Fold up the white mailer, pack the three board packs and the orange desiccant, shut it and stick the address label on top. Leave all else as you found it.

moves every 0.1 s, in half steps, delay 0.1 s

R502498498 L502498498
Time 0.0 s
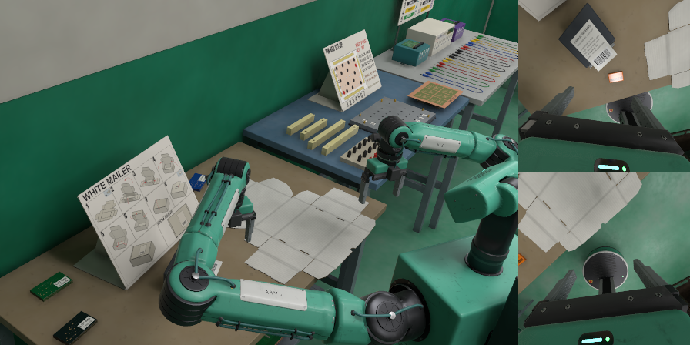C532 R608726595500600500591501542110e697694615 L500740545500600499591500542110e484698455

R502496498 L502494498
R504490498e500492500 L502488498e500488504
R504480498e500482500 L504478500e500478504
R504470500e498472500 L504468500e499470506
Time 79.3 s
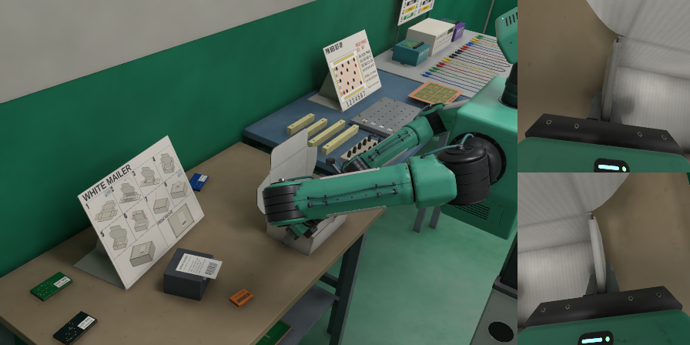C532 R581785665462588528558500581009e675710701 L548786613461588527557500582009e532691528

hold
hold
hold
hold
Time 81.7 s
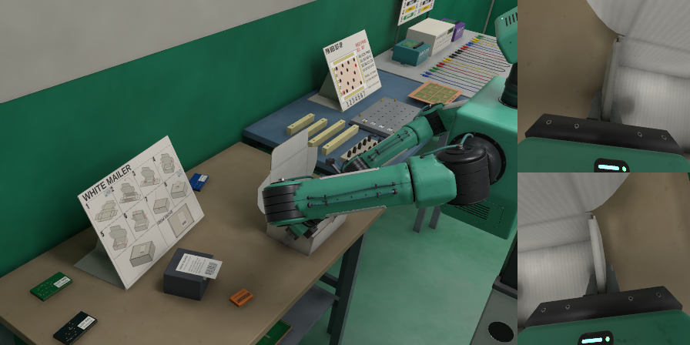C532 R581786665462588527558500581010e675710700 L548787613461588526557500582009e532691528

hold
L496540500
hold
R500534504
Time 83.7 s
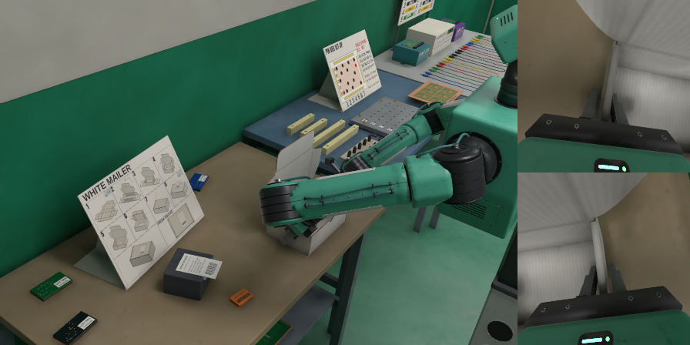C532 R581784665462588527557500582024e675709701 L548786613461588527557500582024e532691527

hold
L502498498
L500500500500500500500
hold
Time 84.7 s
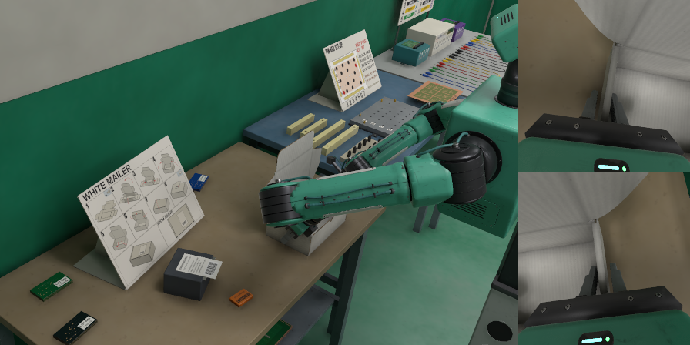C532 R581783665460588527557500582024e676709702 L548785613460587528557500582024e532691526

hold
hold
R502500500
R504482498495500491500 L502482498495500491503
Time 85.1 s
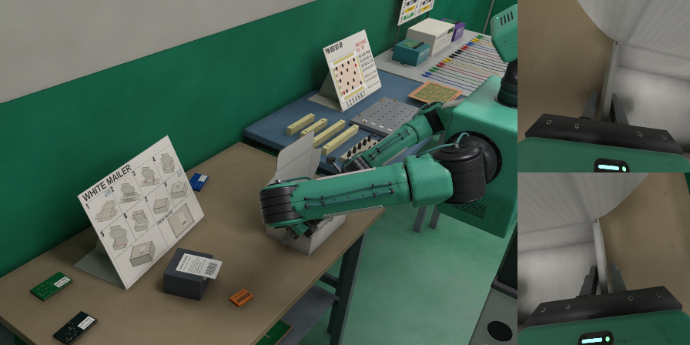C532 R581784665460588527557500582024e676709701 L548785613460587528557500582024e532692526

R511450495485502476500 L505450495482502478500e481444504
R513426493476504467500 L505424495476502467500e477422507
R515418492472504462500 L507416495472502462500e481422510
R530420505479508469500 L526418503479508469500e488440515
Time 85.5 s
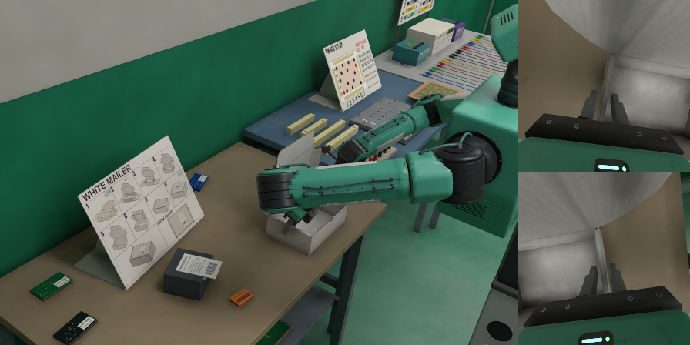C532 R583773664477596516558500581024e673703704 L549774613477596516558500582027e529682527

R553426532490518485500 L554420522490516485500e495456530
R578446558496530496500 L582438538496526496540e502474551
R592470573500540500500 L599460548498538500540e511488574
R598484578500546500500 L609478553500544502538e518500585
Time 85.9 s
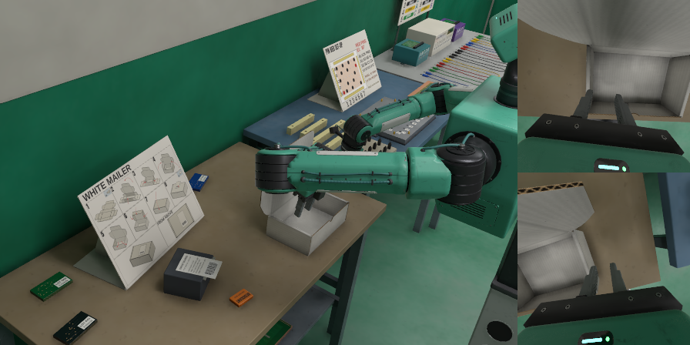C532 R595759672489599511571500571024e680694710 L561759618489599512570499572053e527672533

R596490578500548500500 L608486555500546502500e523500591
R591490579500548500540 L609488553500546500500e528502590
R591490579500546498540 L607488553500546500500e532500588
R589488583502546498540 L609488551502546500500e540504589
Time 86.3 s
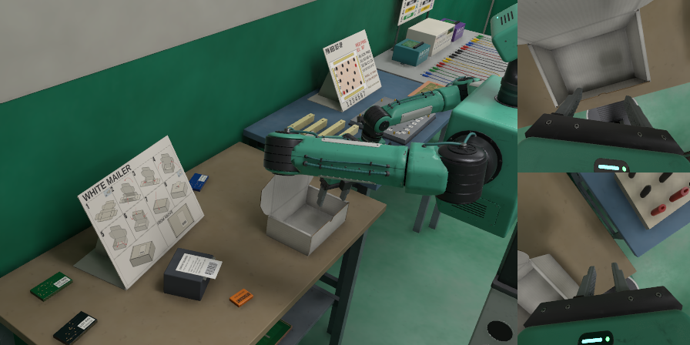C532 R616757690493599514591500541041e703688714 L585756630492599515590500544080e532671552

R582490586502546498524 L609488551502546500500e544500588
R574492591500546500500 L607488551500542500500
R569492599500548500500 L607486553500534500500
R564494602502548500500 L584490538502522498500
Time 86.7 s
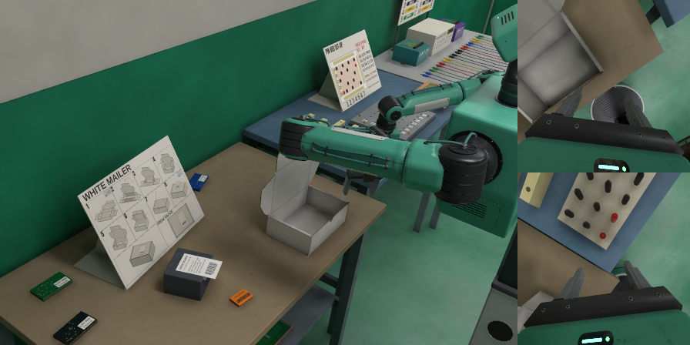C532 R633755710499599516600500507076e722680714 L608753642497599517599501513080e542671572

R562494604502548498500 L540494517
R558492604502546498500e529474495 L506498501
R555490601502546500500 L498498496500500500500
R558490604502548500500 L498500496
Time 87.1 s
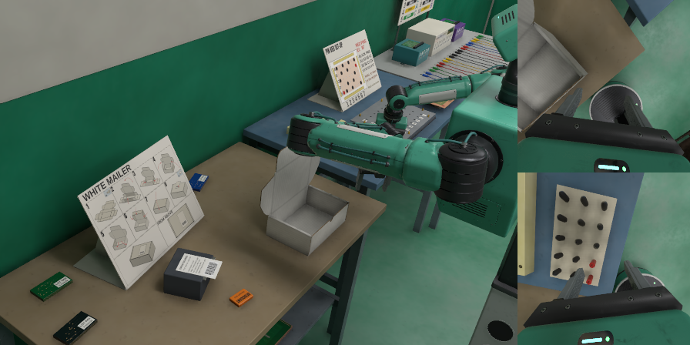C532 R646754733505599516596500472076e732674712 L616752646499598518600500506080e548672580

R562494604502546498500
R562494604502546498500
R559492602502546500500 L500498496
R559490602502546500500
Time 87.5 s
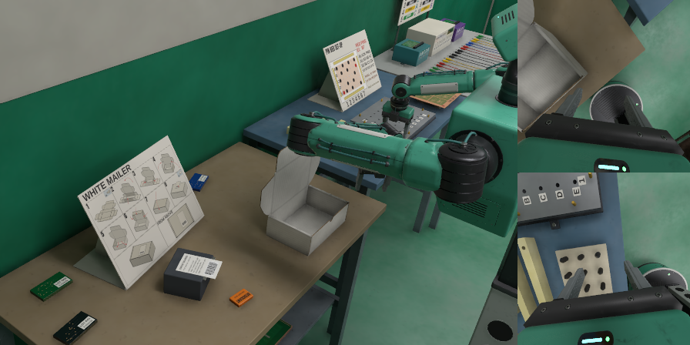C532 R660753756511599513580499440076e735671711 L616753646499598517600500506080e548672580

R559490602502546500500
R559492600502538498500
R555492597502520498500e467508510
R542494573e471504509
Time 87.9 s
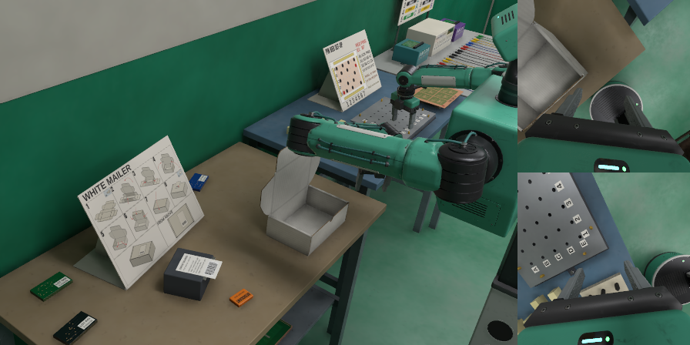C532 R672752779514599509558499419076e732673712 L616753646499598517600500506080e548672580

R520494539502500500500
R507494511
hold
hold
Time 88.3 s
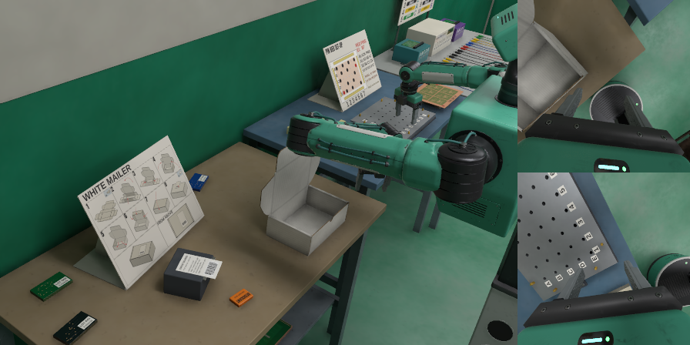C532 R677751787514599509557499418076e729673713 L616753646499598517600500506080e548672580

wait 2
R500498498
hold
L500496496
hold
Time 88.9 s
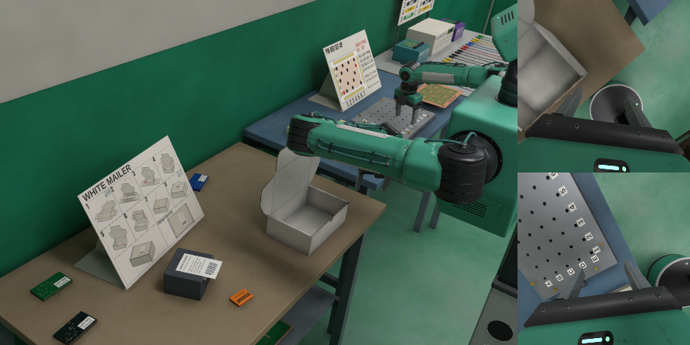C532 R677751787514599510558500418076e729673713 L616753646499598517600500506080e548672580

hold
hold
B501502503
B506506511
B512513523
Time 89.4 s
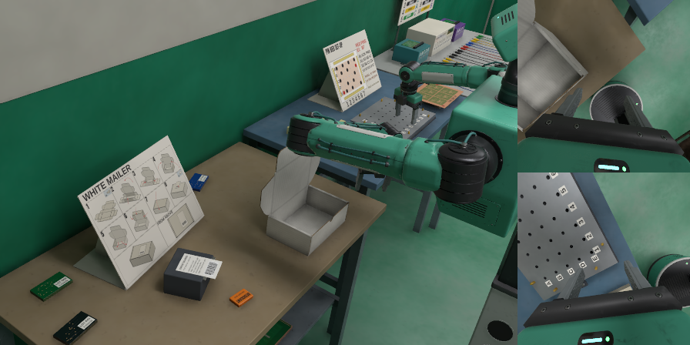C532 R676751787514599510558500418076e728673713 L616752646499599517600500506080e548672579

R493496495 L493500495 B517521536
B522528547
B527534556
B530539564
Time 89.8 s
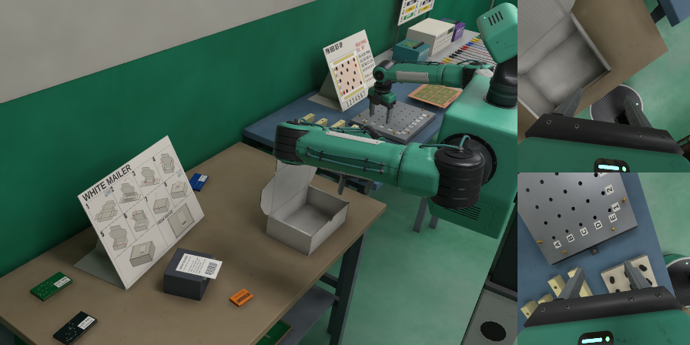C532 R642752783513599511566500425076e701673715 L596752636497599517599500516080e535672562

B532542571
B534545575
B535546577
L500498496 B535546576
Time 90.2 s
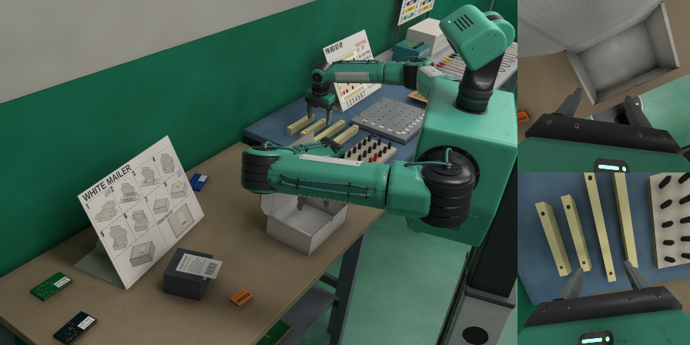C532 R574752764510599513580500440076e647673709 L561752611493599516593500536080e516672526

B534544574
B532541569
B529537563
B525532554
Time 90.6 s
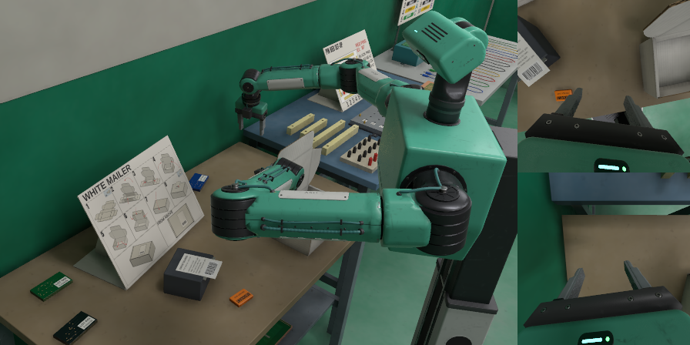C532 R509751728508598516591499459076e592673691 L529752576490598514583500556080e504672484

B520526544
B515519533
B510512520
hold
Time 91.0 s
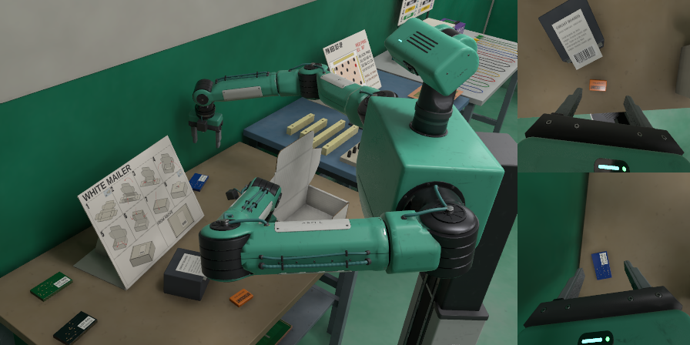C532 R473751699505598517596499472076e561673674 L514752551488598513575500567080e502672457

hold
hold
hold
hold
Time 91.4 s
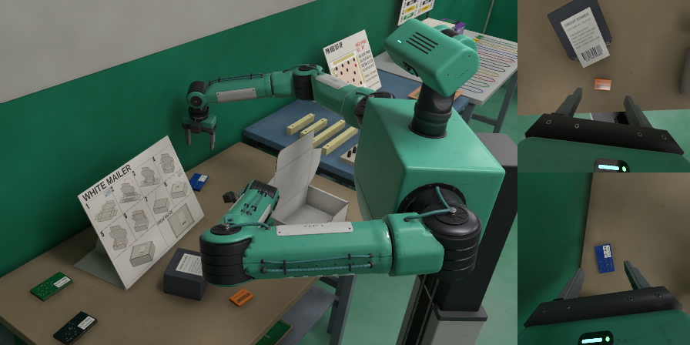C532 R471752697505599516596500473076e558673672 L513752550488598512574500568080e502672455

hold
hold
hold
hold
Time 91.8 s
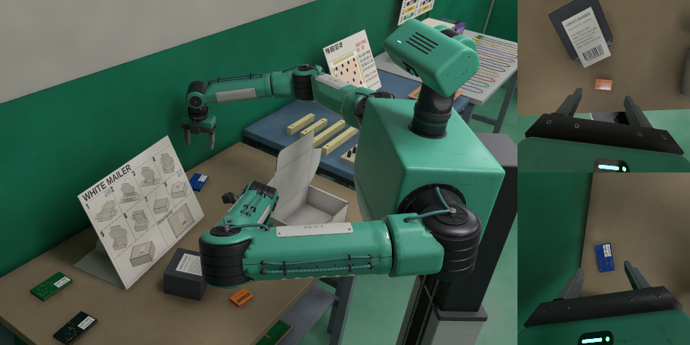C532 R470751696505598517596500473076e557673672 L512752549488598513574500568080e502672454

hold
R499542492 L506546497500496500500
R498590486 L508594497500492500500
R498612484500498500500 L508616497500490500500e516574516
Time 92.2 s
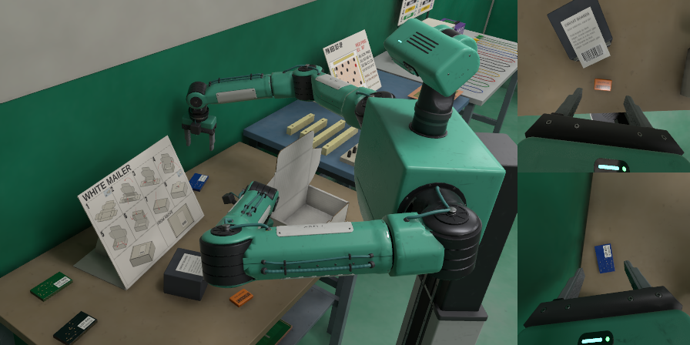C532 R470755696505599516596500473076e557674672 L513756549488598512573500568080e502674455

R497606490 L506610499502490500500e518566516
R501592494 L506596497
R504572496 L504574496
R504550496 L504554496
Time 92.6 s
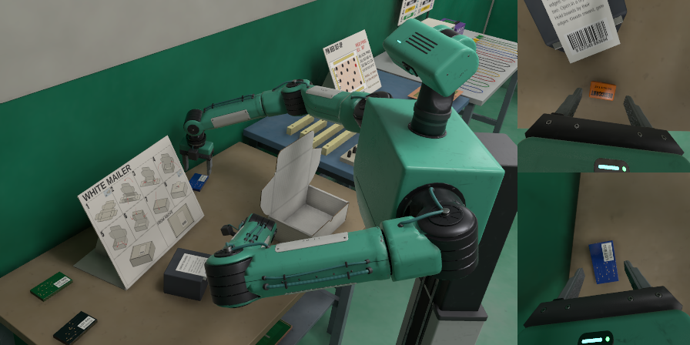C532 R469778694505599516596499474076e550685666 L514780549488599512568500573080e506689458

R502534496 L502536500
R500518498 L502520498
R500508498 L502510498
R502502498 L502504498
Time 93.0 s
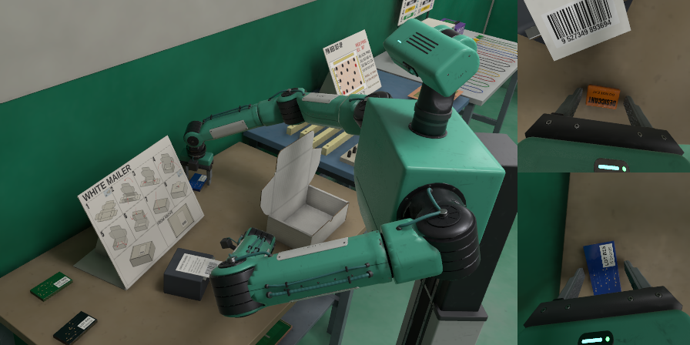C532 R469788694505599516596500474076e548690663 L514789549488598512568500573080e509695459

hold
hold
R502496498500500500470 L502500498500500500470
hold
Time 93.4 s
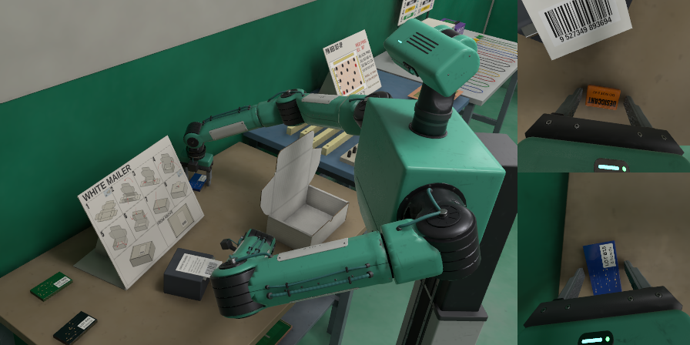C532 R469788694505599516596500474076e547691662 L514790549487598512568500573080e509696459

hold
hold
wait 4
R502492496
R503492494
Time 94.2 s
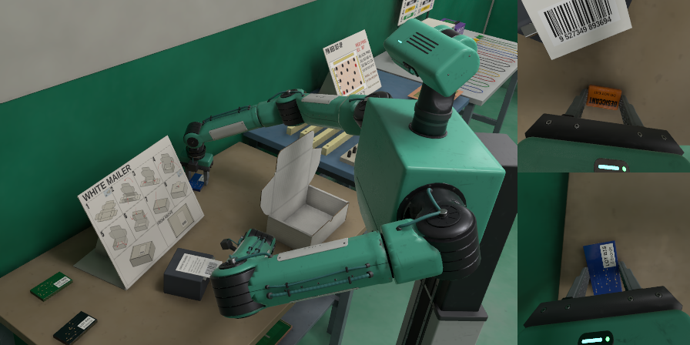C532 R469788694505599516596500474055e547691662 L515790549488598512568500573059e509696459

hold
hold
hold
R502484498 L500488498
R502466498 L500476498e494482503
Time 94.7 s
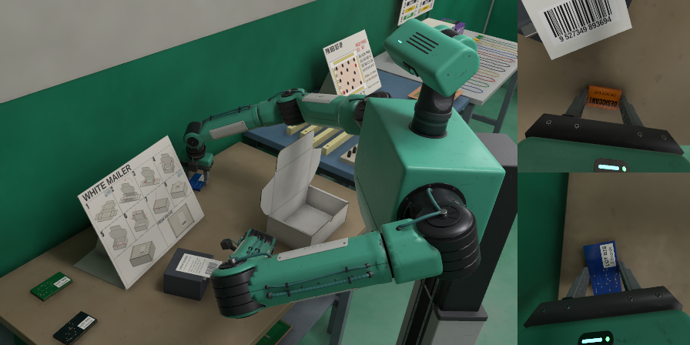C532 R469788693505599516596500474055e548690663 L515789549488599512568500573059e509696459

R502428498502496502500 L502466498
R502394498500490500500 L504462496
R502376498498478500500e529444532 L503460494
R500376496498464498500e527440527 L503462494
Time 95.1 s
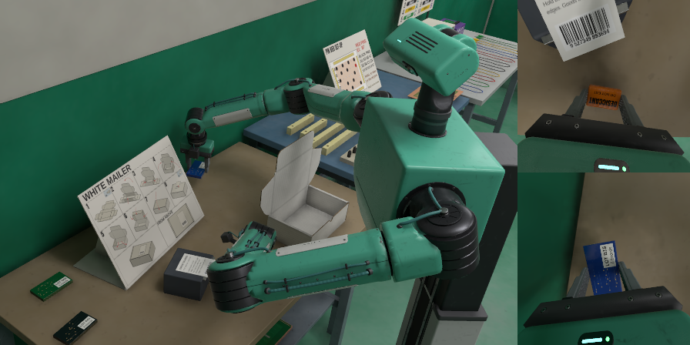C532 R469771694504598517598500479055e553683668 L514782549487598512568500573059e507691458

R500378498500456498500 L501462490
R500380498500454498500 L502464486500496500500
R500378498498454498500 L502466480500478500500
R500376496498454498500 L503468476500458500500e499494488
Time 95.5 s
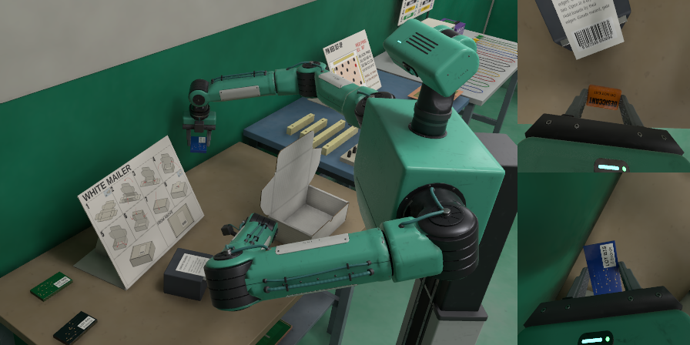C532 R469745694499598517599499512055e560671674 L514775546487598512566500575059e506687455

R500380496498454500500 L503472472500448500500
R498380498500454500500 L502474470500446500500
R500380498500456498500 L502478468500444500500
R500378496500456498500 L502480466500446500500e504508482
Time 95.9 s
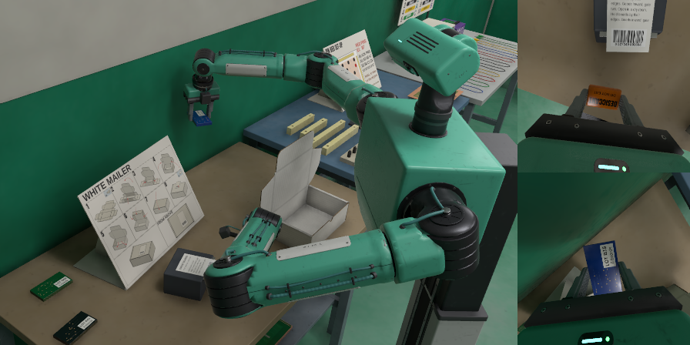C532 R469719693493599515589499545055e566664676 L514769541484599506533500595059e506687450

R500378496498454498500 L502482462500446500500e504508480
R499380492498454498500 L504484462500446500500e507514479
R497390471500456500500 L504484462500444500500e507514479
R494406445500456500500 L502482462500446502500
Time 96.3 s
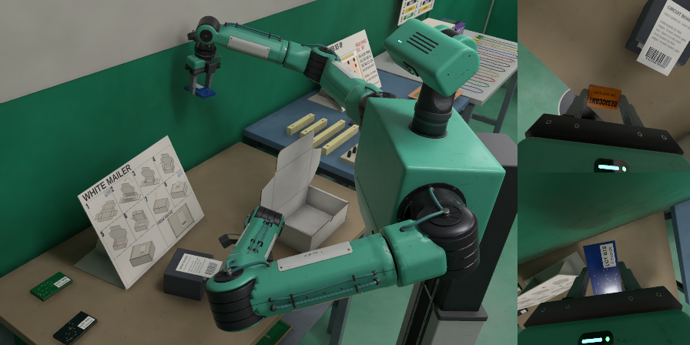C532 R468693692489599511569499573055e566660676 L515765533483599499492500600059e507690445

R490440414500454498500 L504482462500446500500
R487474390500454498500 L504484462500448500500
R486492380498456500500e479500493 L504484462500458500500
R486498378498454500500e473498491 L504484466500470500500
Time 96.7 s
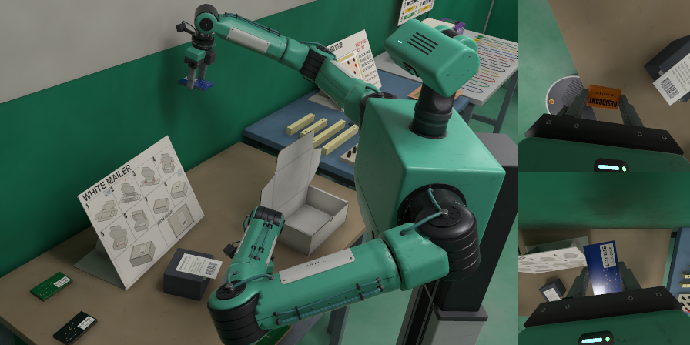C532 R466683673486599508540498592055e562659675 L515762525485599492454500589059e509693439

R488498378498454498500 L502490480498484500500
R488498378498454498500 L503496492
R486498380498456500500
R486498380498456500500
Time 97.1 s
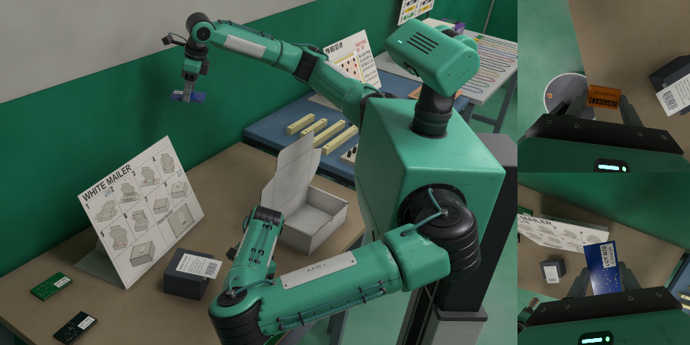C532 R462683647486599502506499600055e556659673 L515760522486598490445501583059e510693436

R488498378498454500500
R488498376498454500500e437502466
R488498376500454498500
R488496378500454500500
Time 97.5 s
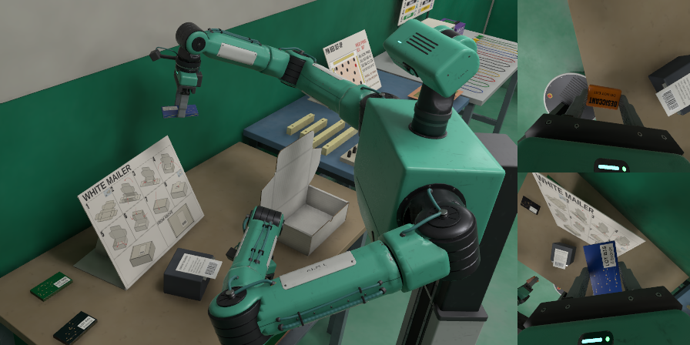C532 R459683621486599497472499596055e544661667 L515760522486598490445501584059e510693436

R488498380498458500500
R490502382498466500500
R492524398500480500500
R493542421500492500500
